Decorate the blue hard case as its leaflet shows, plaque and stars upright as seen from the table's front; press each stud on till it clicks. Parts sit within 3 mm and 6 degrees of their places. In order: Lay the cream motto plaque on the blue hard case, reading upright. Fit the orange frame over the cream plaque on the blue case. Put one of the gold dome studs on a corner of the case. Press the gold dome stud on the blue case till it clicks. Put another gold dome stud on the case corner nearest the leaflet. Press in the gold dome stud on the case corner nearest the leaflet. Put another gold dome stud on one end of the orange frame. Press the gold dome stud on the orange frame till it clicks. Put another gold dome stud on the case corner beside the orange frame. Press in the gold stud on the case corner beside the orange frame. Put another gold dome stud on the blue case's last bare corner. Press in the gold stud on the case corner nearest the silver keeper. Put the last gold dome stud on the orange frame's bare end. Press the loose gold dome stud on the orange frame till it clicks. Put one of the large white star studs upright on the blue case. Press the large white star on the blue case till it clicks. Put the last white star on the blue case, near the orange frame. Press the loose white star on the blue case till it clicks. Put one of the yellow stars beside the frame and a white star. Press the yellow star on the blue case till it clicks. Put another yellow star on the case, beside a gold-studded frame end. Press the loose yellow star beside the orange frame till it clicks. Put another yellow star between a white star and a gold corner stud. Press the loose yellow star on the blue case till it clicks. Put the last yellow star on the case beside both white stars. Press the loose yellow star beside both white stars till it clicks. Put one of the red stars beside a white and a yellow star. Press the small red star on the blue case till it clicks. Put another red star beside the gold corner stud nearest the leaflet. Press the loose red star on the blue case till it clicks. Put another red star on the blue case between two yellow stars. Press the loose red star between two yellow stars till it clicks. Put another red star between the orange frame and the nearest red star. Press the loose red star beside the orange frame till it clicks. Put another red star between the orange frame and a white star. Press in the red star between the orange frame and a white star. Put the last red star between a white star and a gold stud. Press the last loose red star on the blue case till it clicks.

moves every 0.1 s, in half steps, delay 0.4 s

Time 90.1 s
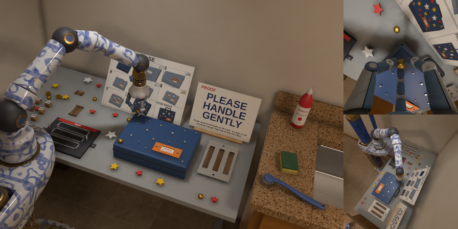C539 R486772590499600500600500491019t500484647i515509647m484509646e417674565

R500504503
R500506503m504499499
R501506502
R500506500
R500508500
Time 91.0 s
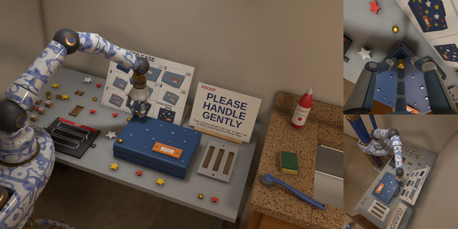C539 R487775590500600500600500491019t500484647i515509647m485510647e418676565

R500500500t500501499i498499499m502499499
Rt500499500i499500500m500499500
Ri501501500m499501500
Rt500498500i502501500m498501500
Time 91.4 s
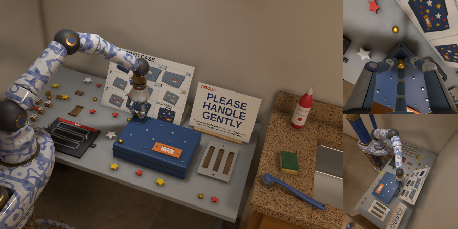C539 R487776590500600500600500491019t500484647i515509647m485510647e418677566

Rt500498500i502501500m498502500
Rt500497500i503501500m497502500
Rt500494500i504502500m496502500
Rt500495500m497501500
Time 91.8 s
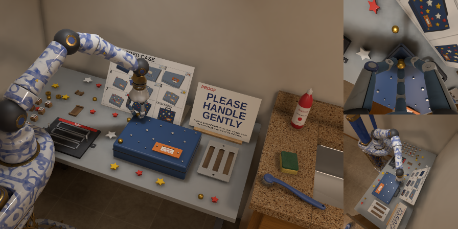C539 R487776590500600500600500491020t500483647i516509647m484510647e418677566

hold
hold
hold
hold
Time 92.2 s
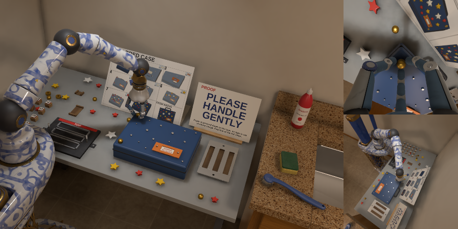C539 R487776590500600500600500491027t500479647i519511647m481512647e418677566

R500492500
R500476500
R498472507
R492480519
R489492526
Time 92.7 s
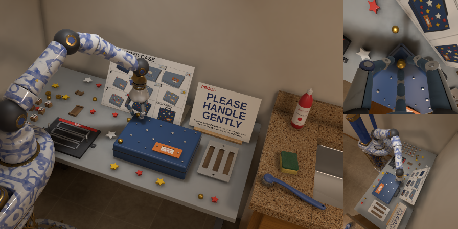C539 R487776590500600500600500491032t500476647i521512647m479513647e418677566

R490504520
R494512512
R498514504
R502514499
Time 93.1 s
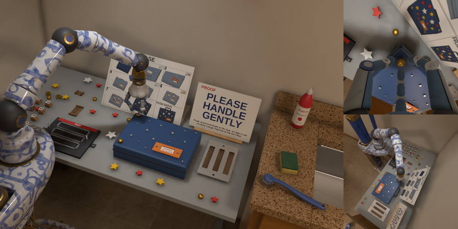C539 R486771593500600500600500491032t500476647i521512647m479513647e417675565

R500518497
R499520498
hold
Rm496502504
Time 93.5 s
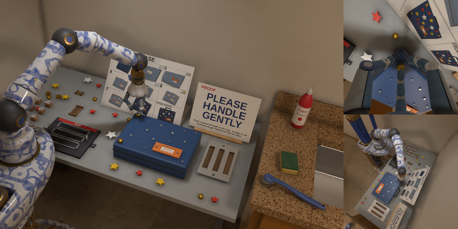C539 R485773594500600500600500491032t500476647i521512647m480512646e416676566

hold
Rm495502505
R496500505t500497500i503501500m491504505
R494478509501504502500m490505505
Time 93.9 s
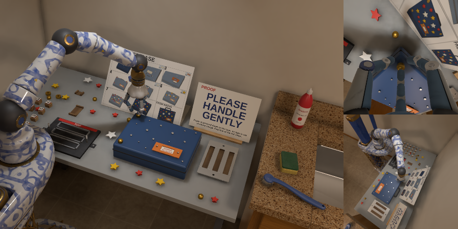C539 R485773594501600499600499491030t500476647i521512647m482511644e416677567

R484472519501518502500m490504503
R465482534501536502500m498501500
R460516540500554500500m503499498
R465556534500568500500m504498498e471540535
R477576523500566500500
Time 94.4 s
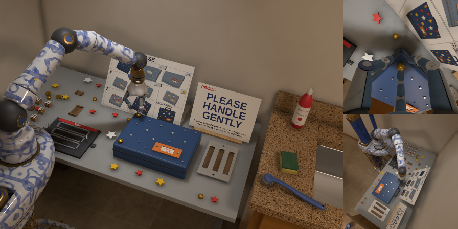C539 R484771595501600499599499488039t500473647i523513647m475515649e415676566

R488580511500556500500
R495570504500538500500
R497552500502516499500
R497530500
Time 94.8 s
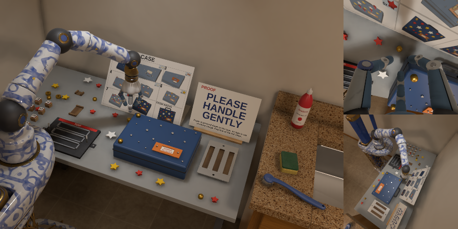C539 R476777603500600500585500447039t500473647i524513647m476514647e409679571

R500512500
R500504500500500500500
R500500500
hold
